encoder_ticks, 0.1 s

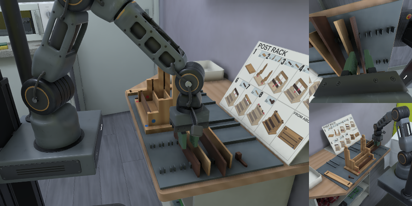R joints 20 23 111 0 46 63, 456 -143 69, 0 0 -100, -99 -12 0, 22. Torso joints 406. Base. Camera 307 -706 457, 9 90 -42, 99 -11 -2
2274,2305,3316,2048,2570,2767,22,406,0,0,2048

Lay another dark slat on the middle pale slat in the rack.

2274,2328,3323,2048,2541,2767,22,406,0,0,2048
